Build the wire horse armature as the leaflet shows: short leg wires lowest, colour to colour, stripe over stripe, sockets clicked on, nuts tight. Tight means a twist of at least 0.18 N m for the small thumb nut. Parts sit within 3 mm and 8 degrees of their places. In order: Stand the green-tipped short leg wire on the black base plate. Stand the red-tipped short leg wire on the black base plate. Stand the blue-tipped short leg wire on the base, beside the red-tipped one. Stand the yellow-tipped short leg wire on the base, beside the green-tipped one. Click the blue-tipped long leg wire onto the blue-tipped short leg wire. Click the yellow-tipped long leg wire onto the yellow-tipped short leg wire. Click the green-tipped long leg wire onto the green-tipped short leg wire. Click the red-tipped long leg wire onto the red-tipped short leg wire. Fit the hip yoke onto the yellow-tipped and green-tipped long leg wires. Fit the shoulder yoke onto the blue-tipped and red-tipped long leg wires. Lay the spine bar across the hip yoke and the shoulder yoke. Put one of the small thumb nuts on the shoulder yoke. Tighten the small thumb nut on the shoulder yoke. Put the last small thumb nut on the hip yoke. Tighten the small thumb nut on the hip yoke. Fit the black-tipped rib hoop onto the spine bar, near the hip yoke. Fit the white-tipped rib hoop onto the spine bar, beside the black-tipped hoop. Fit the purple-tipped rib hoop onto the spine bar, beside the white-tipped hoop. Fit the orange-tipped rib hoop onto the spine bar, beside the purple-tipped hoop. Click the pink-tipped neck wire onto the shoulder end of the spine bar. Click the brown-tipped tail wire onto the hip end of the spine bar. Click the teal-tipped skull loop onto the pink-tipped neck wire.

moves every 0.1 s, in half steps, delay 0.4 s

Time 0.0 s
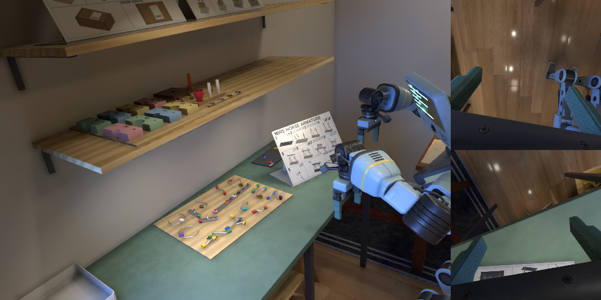C523 R638666595500600501424501435110e709634618 L586678499500600500575500566110e614640430

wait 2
R500502500 L500502500
Re501496502 Le499496498
Re503490503 Le497490497
Re504488505 Le496488495
Re502488506 Le495488497
R498502501e502486506 Le495486497
R498502501e502482506 Le495484494
Re502482506 Le495482494
Re502480506 Le495480494
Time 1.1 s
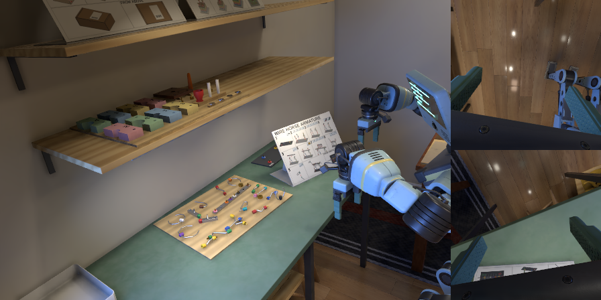C523 R638666595500600501424500435110e709632619 L586678499500600500575500566110e613639429

R500502500e502478506 Le493478495
Re502476506 Le493478495
Re502478506 Le493478495
Re502476506 Le495476494
Re501476504 Le495474497
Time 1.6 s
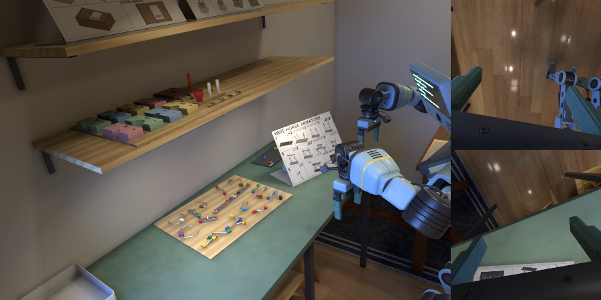C523 R638666595500600501424501435110e710627620 L586678499500600500575500566110e612634428

Re503476503 L503502500e495476497
Re500478503 Le495478497
Re500478503 Le495478497
Re501476502 L500498500e495476497
Re501478502 Le493476498
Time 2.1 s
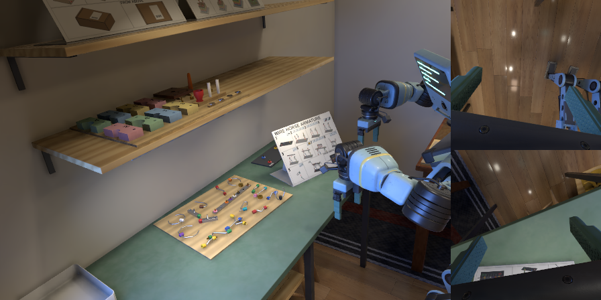C523 R638666595500600500424500435110e710621622 L586678499500600500575500566110e610628427

Re500476500 Le493478498
Re500476500 Le493480498
Re500476497 Le493480498
Re500476497 Le493482498
Re500476497 L500498500e493484498
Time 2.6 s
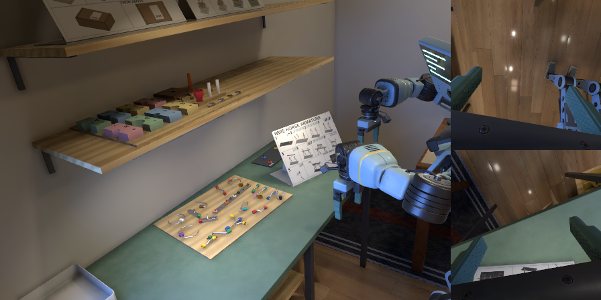C523 R638666595500600500424500435110e711615622 L586678499499600500575500566110e609622426

R498498501e500480497 Le495488497
Re500486497 Le496492498
Re500490497 L500498500e497496497
R500496500
hold
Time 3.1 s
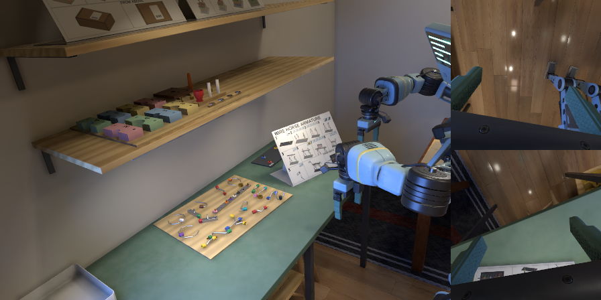C523 R638666595500600500424500434110e711608622 L586678499500600500575500566110e607617425

hold
hold
hold
hold
L501500502
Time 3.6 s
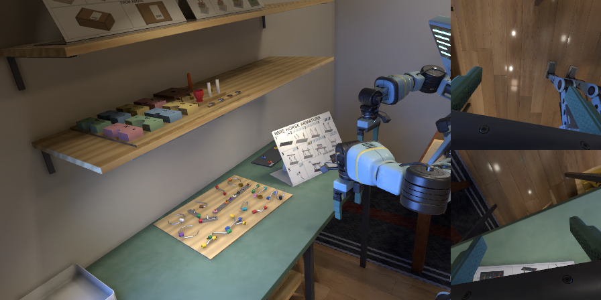C523 R638666595500600500425500434110e711606621 L586678499500600500575500566110e606616425

L503502503502498499500
R500500500 L505504506503496497500e497512497
L507508512505496496500e493522501
L512512518505494493500e488534505
L516516526505492491500e485546504
L520514533507492489500e482552512
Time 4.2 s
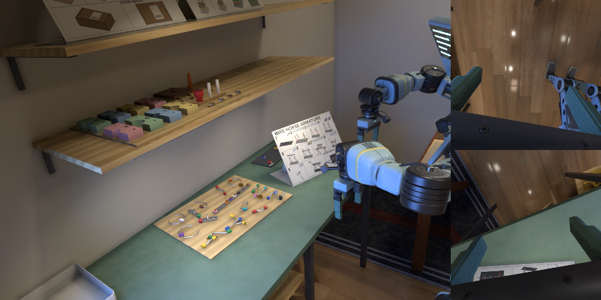C523 R638666595500600500424500434110e711606621 L586678500500600500575500566110e606616425

L523514541507494489500e477556522
L528514550507494489500e474562532
L533512559505496488500e469560544
L537506563504498489500e468554555
L540500571502500493500e465550568
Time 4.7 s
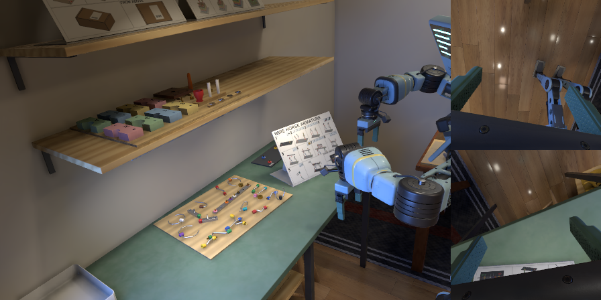C523 R638666595500600500424500434110e711606621 L589681505506600505571492570110e602626427

L543496574501502494500e464540576
L543490571497504497500e466528582
L542486567496506501500e469518585
L541482562497506505500e475504586
L540480558496508508500e477496586
